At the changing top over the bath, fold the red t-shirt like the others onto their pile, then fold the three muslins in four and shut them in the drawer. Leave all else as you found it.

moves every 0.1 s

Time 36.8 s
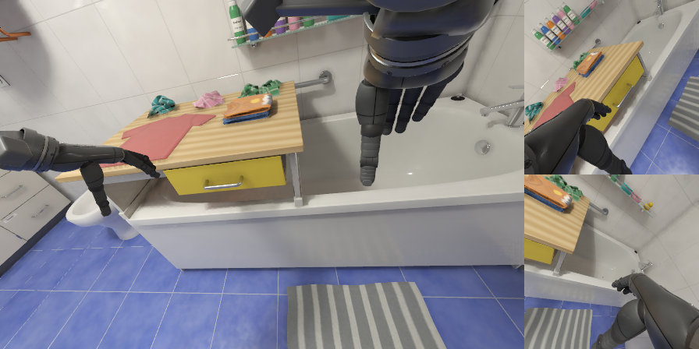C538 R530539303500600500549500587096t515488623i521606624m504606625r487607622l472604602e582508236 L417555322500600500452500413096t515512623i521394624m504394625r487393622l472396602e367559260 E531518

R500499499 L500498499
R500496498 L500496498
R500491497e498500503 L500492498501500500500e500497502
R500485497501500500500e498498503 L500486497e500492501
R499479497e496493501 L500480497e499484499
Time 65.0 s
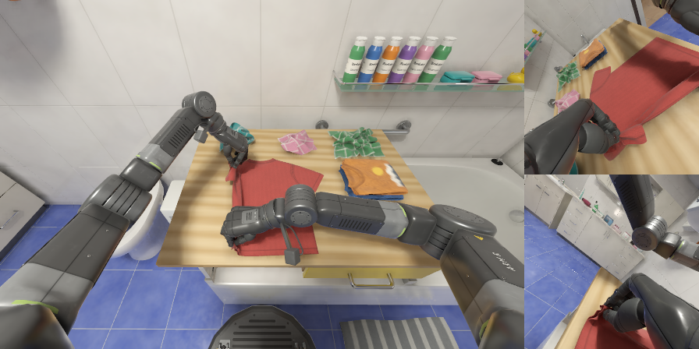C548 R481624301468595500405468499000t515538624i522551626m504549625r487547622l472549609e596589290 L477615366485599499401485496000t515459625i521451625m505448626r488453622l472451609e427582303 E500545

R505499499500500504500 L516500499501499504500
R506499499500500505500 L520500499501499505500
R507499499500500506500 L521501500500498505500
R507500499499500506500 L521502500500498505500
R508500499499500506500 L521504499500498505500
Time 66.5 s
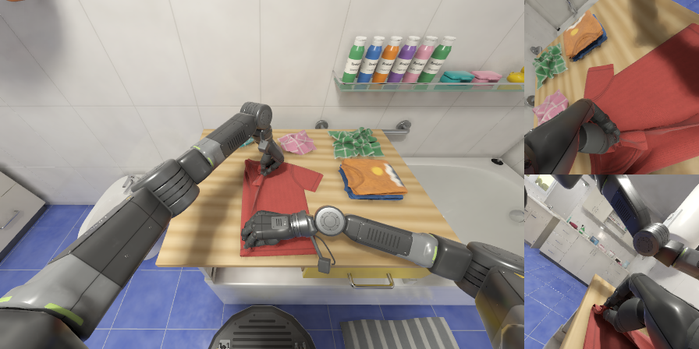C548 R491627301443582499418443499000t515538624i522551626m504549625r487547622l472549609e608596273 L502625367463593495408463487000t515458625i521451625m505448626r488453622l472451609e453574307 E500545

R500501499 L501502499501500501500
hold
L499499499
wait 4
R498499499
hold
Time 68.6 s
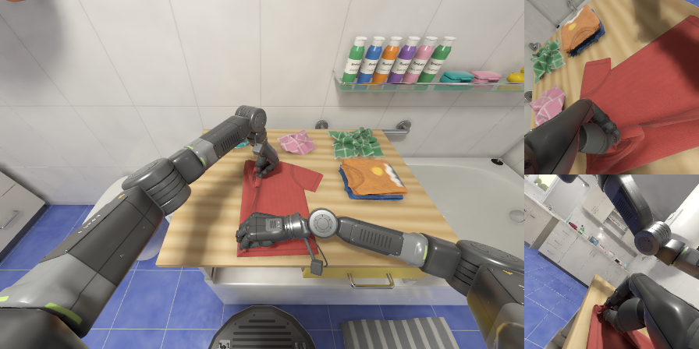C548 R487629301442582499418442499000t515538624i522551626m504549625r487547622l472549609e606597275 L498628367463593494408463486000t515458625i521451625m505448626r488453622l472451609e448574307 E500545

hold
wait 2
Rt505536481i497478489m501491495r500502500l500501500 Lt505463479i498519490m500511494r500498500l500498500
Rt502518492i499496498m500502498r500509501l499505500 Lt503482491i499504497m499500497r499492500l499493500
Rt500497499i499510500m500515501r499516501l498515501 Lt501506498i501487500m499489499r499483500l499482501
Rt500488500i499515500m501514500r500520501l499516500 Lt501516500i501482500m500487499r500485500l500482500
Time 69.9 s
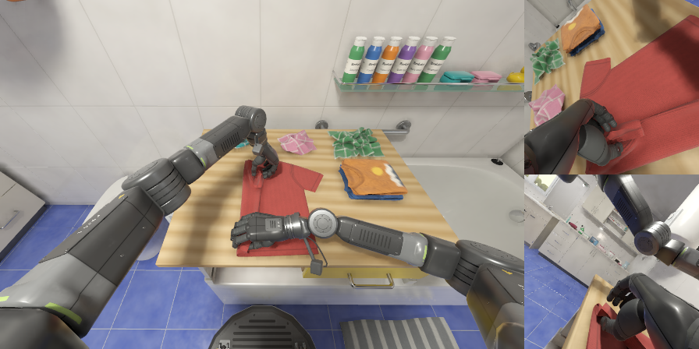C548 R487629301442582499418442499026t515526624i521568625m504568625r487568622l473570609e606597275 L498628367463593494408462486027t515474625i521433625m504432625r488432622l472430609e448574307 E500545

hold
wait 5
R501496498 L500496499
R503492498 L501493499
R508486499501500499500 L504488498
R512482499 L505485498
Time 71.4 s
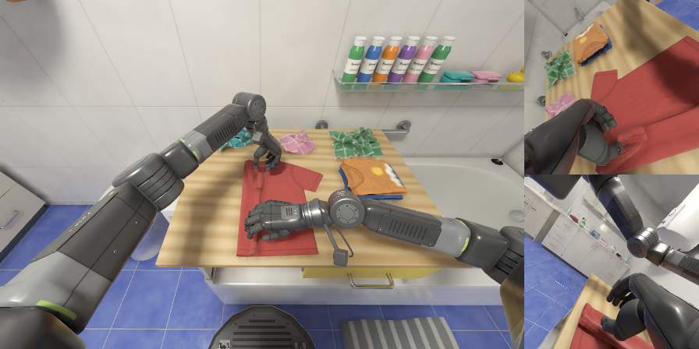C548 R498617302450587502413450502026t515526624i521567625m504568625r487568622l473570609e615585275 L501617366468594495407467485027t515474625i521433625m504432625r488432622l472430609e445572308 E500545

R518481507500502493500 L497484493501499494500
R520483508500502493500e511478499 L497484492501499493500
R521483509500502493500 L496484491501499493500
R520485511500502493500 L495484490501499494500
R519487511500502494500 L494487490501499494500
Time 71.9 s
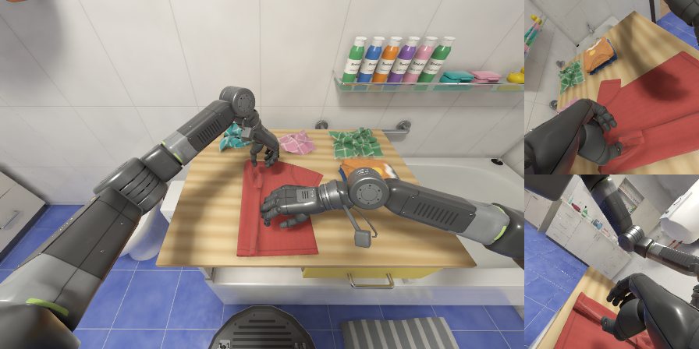C548 R510608307462593503408462505026t515526624i521568625m504568625r487568622l473570609e620574274 L499609361479598497404479483027t515474625i521433625m504432625r488432622l472430609e435574307 E500545

R515490509499502495500 L495490492500499495500
R509494505 L496494495500499497500
R504497502500500498500 L498496497
hold
hold
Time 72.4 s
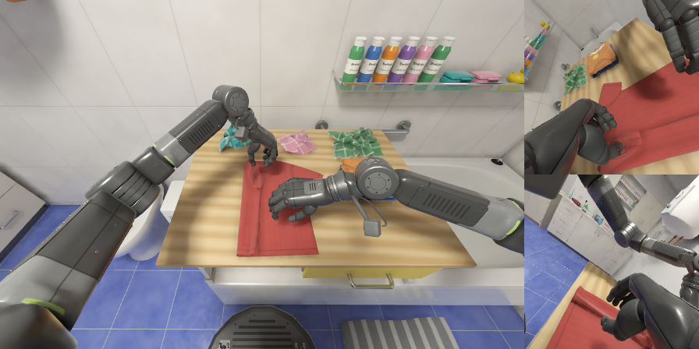C548 R514606310466594503406466507026t515526624i521568625m504568625r487568622l473570609e622571274 L498607360483599497403483482027t515474625i521433625m504432625r488432622l472430609e431576306 E500545

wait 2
R501499502500501499500r500501500 L497499499500501500500t500499500r500501500l501501500
R505499507 L495500499t500494499i500502500m500501500
R512499514500502497500 L491501500500502501500t500499500i500501500
R518500520499502495500 L487503500500503501500m500501500
R522501526499502494500 L484505501500503502500
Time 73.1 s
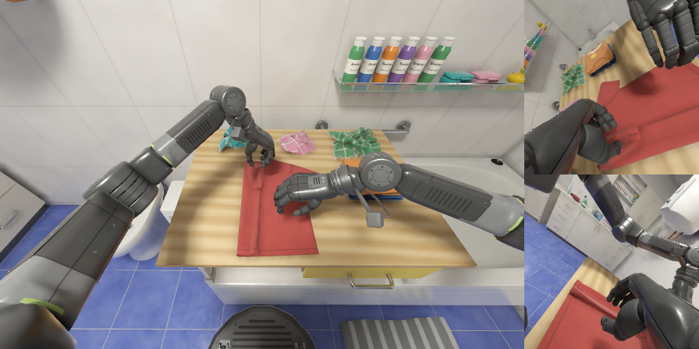C548 R519606315470595503405470509026t515526624i521567625m504568625r487568622l473570609e622570274 L495608360482598497403482485024t515472624i521434625m504433625r488433622l473431609e430576306 E500545

R524502530499503494500 L483507501500503502500
R524503531499503493500 L483508500500504502500
R524503532499503492500 L484509500500504502500
R522504532499503493500e494494511 L486509500499504502500
R521505533499504493500 L487510500499504502500
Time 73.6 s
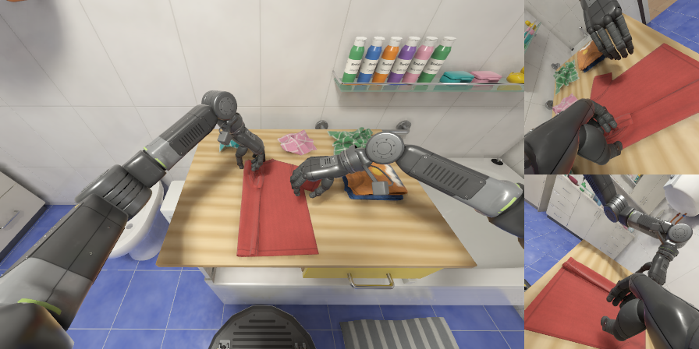C548 R531608330480598502403480514026t515526624i521567625m504568625r487569622l473570609e620568277 L488612361479598498403479490024t515473624i521434625m504433625r488433622l473431609e427577305 E500545

R520506532500503493500 L489510499500504502500
R519508531500502494500 L490510499500504502500e495500498
R518511531499501495500 L491511499500503501500
R518513533499501494500 L492512499500502501500
R517515534500501494500 L493514499500502501500
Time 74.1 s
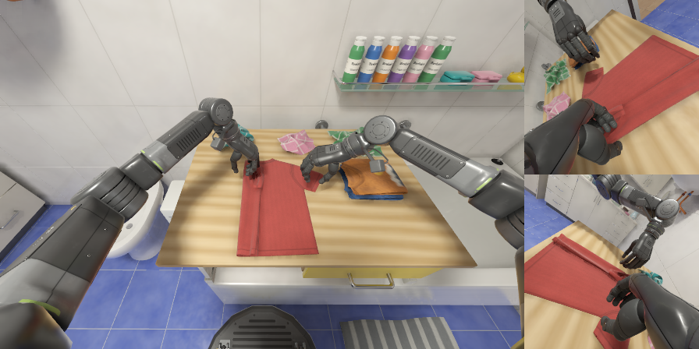C548 R543614349492600501402492518026t515526624i521567625m504568625r487569622l473570609e615568284 L483619361476597499403476497024t515473625i521434625m504433625r488433622l473431609e425578304 E500545

R515517532500502495500 L494515499
R513517529500502495500 L495515498500501500500
R511516525500501496500 L496512498500501500500
R507511518500500497500 L497508498501501501500
R504507510500500498500e491497508 L498506499
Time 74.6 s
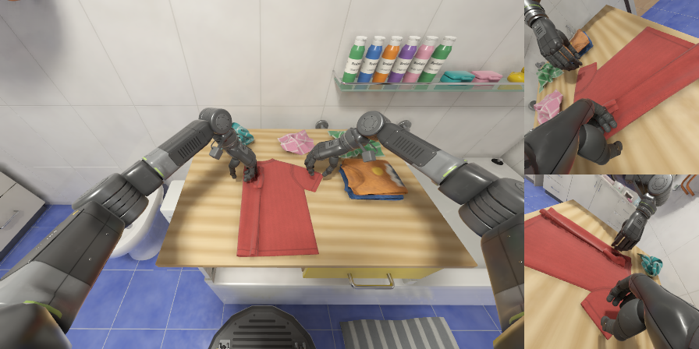C548 R550623363499600500402499520026t515526624i521567625m504568625r487569622l473570609e606571291 L481626360474597499403474499024t515473625i521434625m504433625r488433622l473431609e424581302 E500545

R501502504e496496504 L499502499500501500500
Re498499502
hold
hold
L502499499
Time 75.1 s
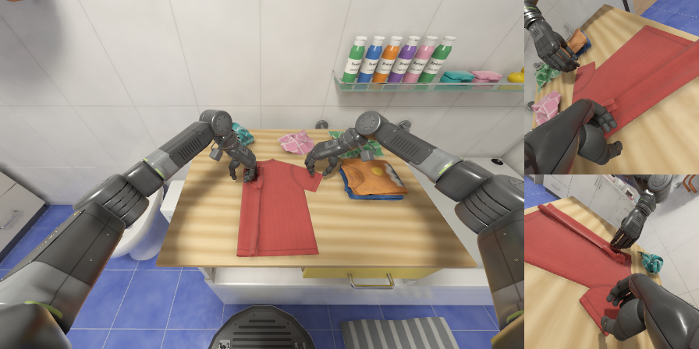C548 R550623364500600500402500520026t515526624i521567625m504568625r487569622l473570609e605570292 L481627360474597500403474500024t515473625i521434625m504433625r488433622l473431609e424581302 E500545

L504499499
L508499499
L511499500
L513500500
L513500499
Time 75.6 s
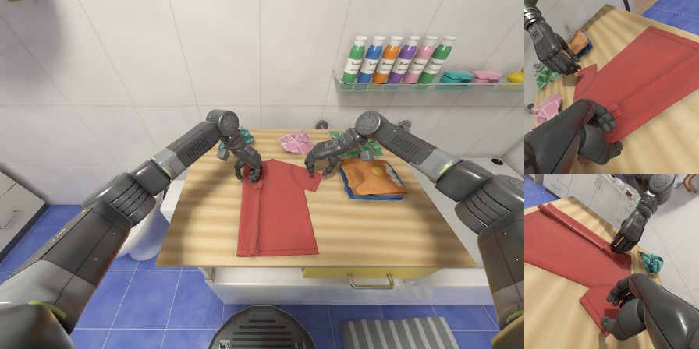C548 R550623364500600500402500520026t515526624i521567625m504568625r487569622l473570609e605570292 L486627361474597499403474500024t515473625i521434625m504433625r488433622l473431609e428581303 E500545

L512500499
L512499499
L512499500
L512499500
L509499500
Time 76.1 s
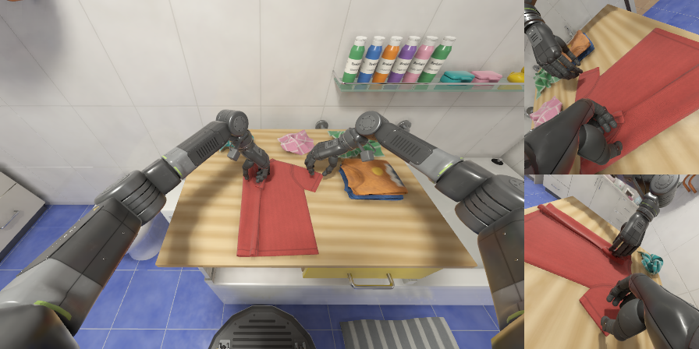C548 R550623364500600500402500520026t515526624i521567625m504568625r487569622l473570609e605570292 L492627361474597499403474500024t515473625i521434625m504433625r488433622l473431609e433581304 E500545

L506499499
L502499499
L500499499
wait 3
L501499499
L503499499
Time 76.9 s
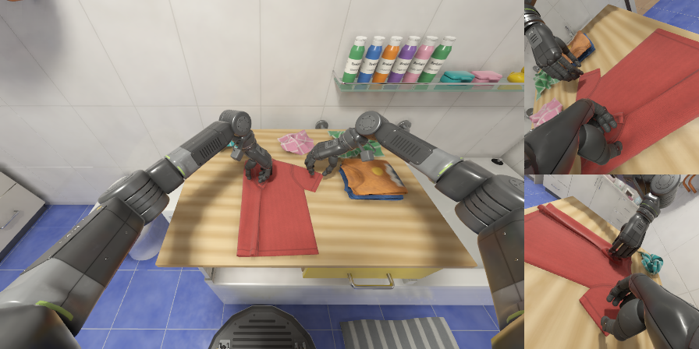C548 R550623364500600500402500520026t515526624i521567625m504568625r487569622l473570609e605570292 L494627361474597500403474500024t515473625i521434625m504433625r488433622l473431609e435580304 E500545

L506500500
L509500500
L511500500
L511499500
L512499500
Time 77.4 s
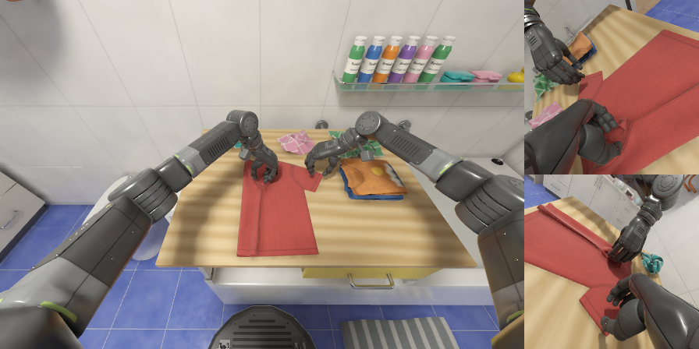C548 R550624364500600500402500520026t515526624i521567625m504568625r487569622l473570609e605570292 L500628362474597500403474500024t515473625i521434625m504433625r488433622l473431609e439580305 E500545

L512500500
L513500500
L512499500
L513499500
L512499500
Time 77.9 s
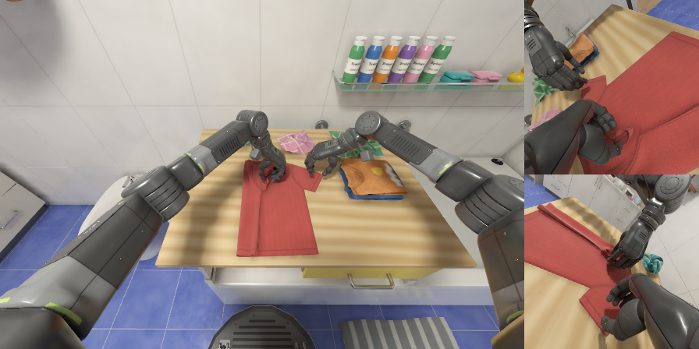C548 R550623364500600500402500520026t515526624i521567625m504568625r487569622l473570609e605570292 L506628362474597499403474500024t515473625i521434625m504433625r488433622l473431609e446579306 E500545

L513499499
L512498500
L512499499e512493502
L510498500e510491502
L507499499e508493502
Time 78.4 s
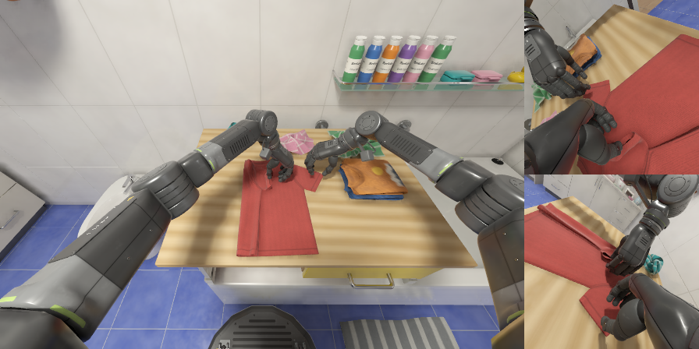C548 R550623364500600500402500520026t515526624i521567625m504568625r487569622l473570609e605570292 L513628362474597499403474500024t515473625i521434625m504433625r488433622l473431609e452576306 E500545

L504498499e506494501
L501499499e503497501
Le502498500
hold
hold
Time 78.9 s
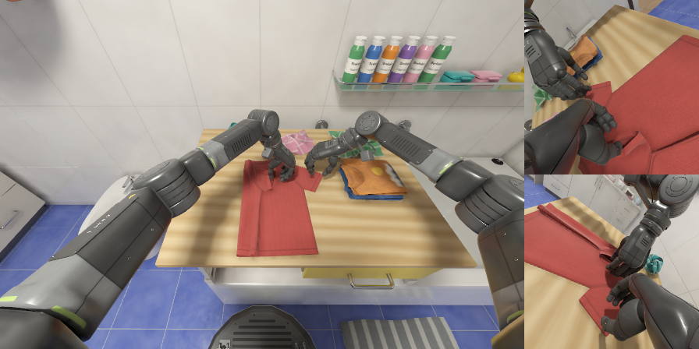C548 R550623364500600500402500520026t515526624i521567625m504568625r487569622l473570609e605570292 L513628363474597500403474500024t515473625i521434625m504433625r488433622l473431609e453574307 E500545

hold
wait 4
L500494498t500501500i500499500m500499500r500499500l500498500
L502488496500499499500e496494502
L506479493501499497500e491491504
L508475489501499495500t500501500i500499500r500499500e488493504
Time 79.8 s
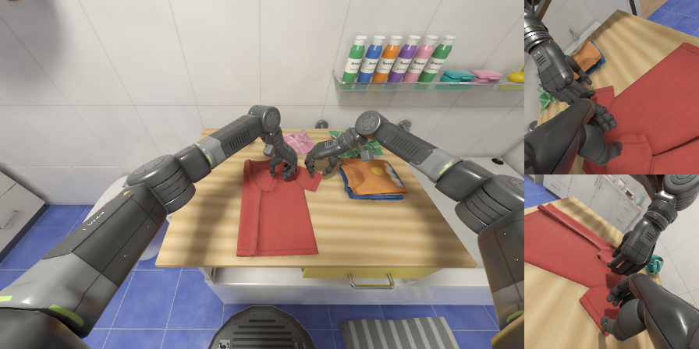C548 R550623364500600500402500520026t515526624i521567625m504568625r487569622l473570609e605570292 L516622361477597500403477499026t515474625i521433625m504433625r488432622l473429609e451572307 E500545

L511478482500499495500e487499501
L512484475500498495500e485505499
L513489466500498495500
L511491461500497495500
R499499499 L510493456500497496500
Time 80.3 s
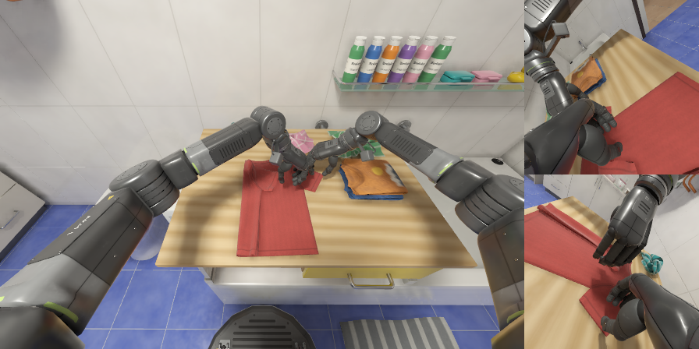C548 R550623364499600500402499520026t515526624i521567625m504568625r487569622l473570609e605570292 L522616346485599500401485495027t515474625i521432625m504432625r488432622l473429609e442575307 E500545

L511493452500497495500
L511495451500498495500
L511497451499497495500
L510498454499497496500e492509495
L510501457500497496500
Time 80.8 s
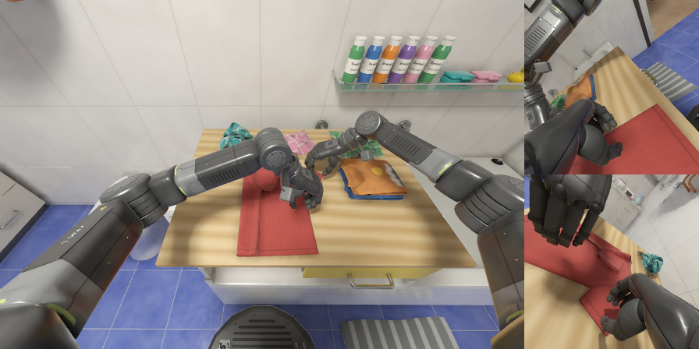C548 R550623364500600500402500520026t515526624i521567625m504568625r487569622l473570609e605570292 L528615324492600500401492490027t515474625i521432625m504432625r488432622l473429609e435582304 E500545

L509507459500496496500
L509514461500495496500
L508517464500496497500
L507516469500496497500
L505512478
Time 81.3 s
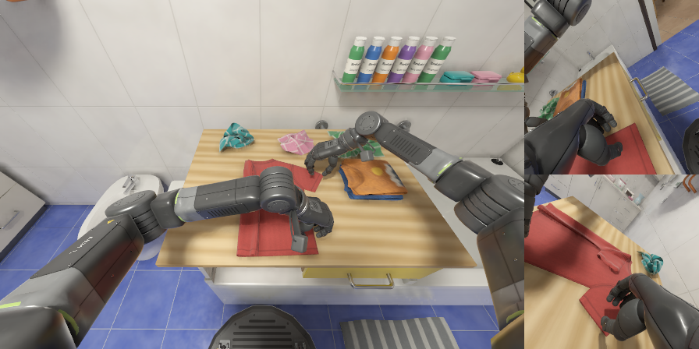C548 R550624364500600500402500520026t515526624i521567625m504568625r487569622l473570609e605570292 L533622305499600500402499482027t515474625i521432625m504432625r488432622l473429609e434591300 E500545

L503508486500499498500
hold
L499501498
hold
L499499499
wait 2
R500501497500501499500 L501499499500501500500
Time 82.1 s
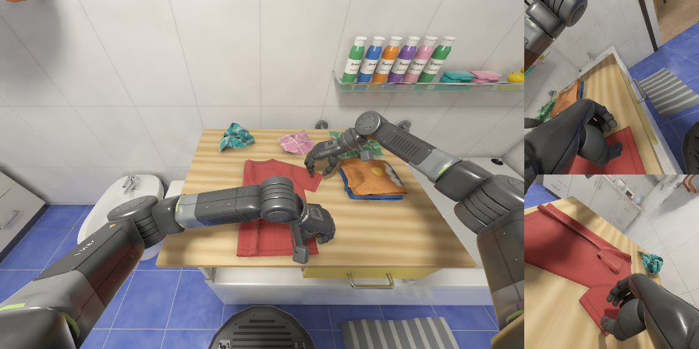C548 R550624364500600500402500520026t515526624i521567625m504568625r487569622l473570609e604570292 L534624302500600500402500482027t515474625i521432625m504432625r488432622l473429609e434593298 E500545

R501504496 L502501498500503500500
R501506494500502500500 L504503498501505500500
R501507495500502500500 L504505498501506500500
R500508496500502500500 L503506498500506500500
R499509497 L501508498500506500500
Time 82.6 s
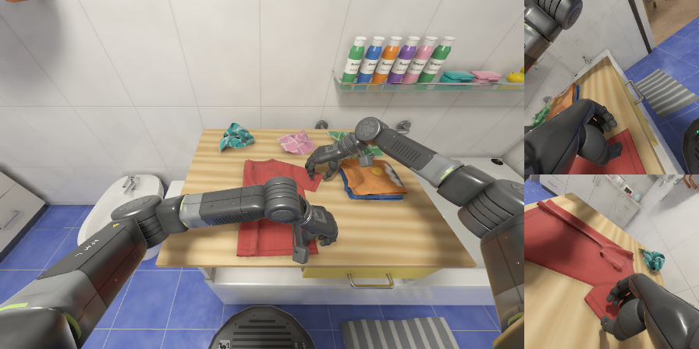C548 R551627363500600500403500523026t515526624i521567625m504568625r487569622l473570609e606571291 L536626302500600500401500490027t515474625i521432625m504432625r488432622l473429609e435593299 E500545

R499509498 L500510498500505500500
R499507499 L500510498500504500500
R499505499 L500510499
R499503499 L499507499
hold
